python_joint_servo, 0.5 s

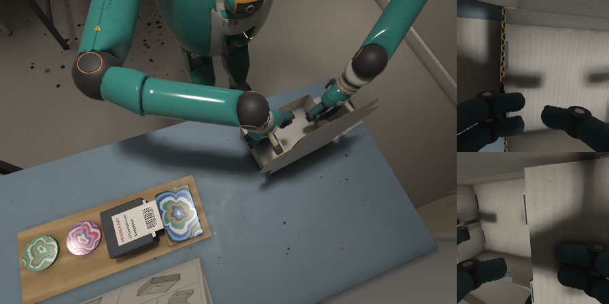R joints 78 55 -66 95 101 -67 143, 486 -83 113, -1 45 -89, -1 -89 -45, 43, tips 0 -31 130, 12 29 130, -12 29 130. L joints 91 49 -87 93 -83 62 -30, 489 85 63, 2 -23 -97, 0 -97 23, 14, tips 0 16 129, 12 -15 131, -12 -15 130. Torso joints 479. Base. Camera 671 -355 742, -28 20 -94, 47 88 4
right.servo_j([1.370, 0.956, -1.156, 1.657, 1.761, -1.163, 2.489])
right.gripper.move(0.043)
right.move_thumb(0.000, -0.031, 0.130)
right.move_index(0.012, 0.029, 0.130)
right.move_middle(-0.012, 0.029, 0.130)
left.servo_j([1.587, 0.862, -1.525, 1.615, -1.442, 1.081, -0.531])
left.gripper.move(0.014)
left.move_thumb(0.000, 0.016, 0.129)
left.move_index(0.012, -0.015, 0.131)
left.move_middle(-0.012, -0.015, 0.130)
torso.move(0.479)
base.move(0.000, 0.000, 0.000)

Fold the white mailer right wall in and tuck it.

right.servo_j([1.335, 1.163, -1.162, 1.660, 1.822, -1.244, 2.304])
right.move_middle(-0.012, 0.029, 0.131)
left.servo_j([1.571, 0.862, -1.525, 1.607, -1.441, 1.067, -0.548])
left.gripper.move(0.019)
left.move_index(0.012, -0.020, 0.134)
left.move_middle(-0.012, -0.019, 0.133)
